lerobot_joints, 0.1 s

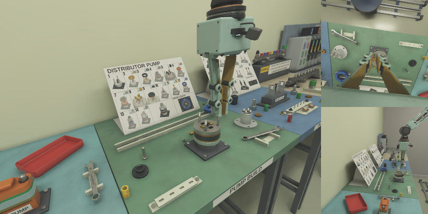R joints 36 24 106 0 50 -164, 597 -407 147, 0 -1 -100, 78 62 0, 14. Torso joints 9. Base. Camera 695 54 344, 17 -91 -37, -99 -15 -9
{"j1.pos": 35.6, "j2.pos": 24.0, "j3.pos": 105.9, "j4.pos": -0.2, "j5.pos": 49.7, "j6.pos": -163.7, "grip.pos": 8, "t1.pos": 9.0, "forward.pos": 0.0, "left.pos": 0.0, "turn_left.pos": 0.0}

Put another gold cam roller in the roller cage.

{"j1.pos": 35.5, "j2.pos": 23.7, "j3.pos": 106.4, "j4.pos": -0.1, "j5.pos": 49.7, "j6.pos": -163.6, "grip.pos": 7, "t1.pos": 9.0, "forward.pos": 0.1, "left.pos": 0.1, "turn_left.pos": 0.0}
